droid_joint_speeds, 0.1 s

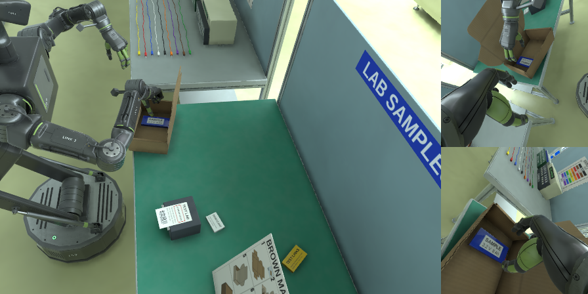R joints 73 20 -77 100 62 -62 -2, 479 63 105, 25 -6 -97, 24 97 0, 68, tips 15 5 124, 24 88 126, 7 88 125, -10 40 66, -21 39 60. L joints 13 73 11 136 93 -83 3, 333 269 202, 0 1 -100, -72 70 1, 73, tips 15 -3 124, 24 -91 126, 6 -91 125, -10 -40 66, -22 -39 59. Torso joints 380. Base. Camera 498 -996 1117, 18 61 -77, 98 -17 10

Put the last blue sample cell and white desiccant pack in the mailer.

[0.07, 0.00, 0.07, 0.03, 0.07, -0.09, 0.02, 0.29, 0.000, 0.000, 0.000, 0.000, 0.000, 0.000, 0.000, 0.000, 0.000, 0.000, 0.000, 0.000, 0.000, 0.000, 0.000, 0.01, 0.00, -0.01, 0.00, 0.00, 0.00, 0.00, 0.24, 0.000, 0.000, 0.000, 0.000, 0.000, 0.000, 0.000, 0.000, 0.000, 0.000, 0.000, 0.000, 0.000, 0.000, 0.000, 0.000, 0.000, 0.000, 0.00]
